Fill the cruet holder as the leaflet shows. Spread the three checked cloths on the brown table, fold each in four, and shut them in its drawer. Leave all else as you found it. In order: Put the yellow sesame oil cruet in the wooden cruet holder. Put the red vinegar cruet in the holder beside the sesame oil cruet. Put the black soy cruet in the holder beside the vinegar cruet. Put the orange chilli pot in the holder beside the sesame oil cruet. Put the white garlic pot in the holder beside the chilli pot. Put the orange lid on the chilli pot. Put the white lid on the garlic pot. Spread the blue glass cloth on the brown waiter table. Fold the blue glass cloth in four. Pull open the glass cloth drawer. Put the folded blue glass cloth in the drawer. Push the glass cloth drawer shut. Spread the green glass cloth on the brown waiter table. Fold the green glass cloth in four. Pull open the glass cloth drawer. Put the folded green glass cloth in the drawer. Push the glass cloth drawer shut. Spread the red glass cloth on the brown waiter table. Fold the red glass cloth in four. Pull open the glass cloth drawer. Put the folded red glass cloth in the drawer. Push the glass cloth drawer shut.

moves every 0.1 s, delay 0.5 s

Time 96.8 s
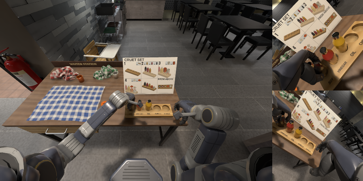C548 R553616317500600500501500600066t515506625i524586626m506587626r490540566l478539560e545631255 L487643350500600500470500405035t515481624i524432625m506430625r490457556l478458551e422621280 E500549

hold
hold
Lt501480496i499510497m500510497
Lt500491499i499505499m500504499
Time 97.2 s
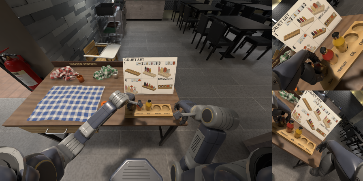C548 R553616317500600500501500600066t515506625i524586626m506587626r490540566l478539560e545631255 L487643351500600500470500405035t515481624i524432625m506430624r490457556l478458551e422621280 E500549

Lt500501500i500499500m500499500
L500500498t500501500i500498500m500498500
Lt500502500i500497500m500497500
Lt500503500i500496500m500497500
Lt500508500i500488500m500491500r500501502l500501501
Lt500510500i500485500m500488500r500502506l501502505
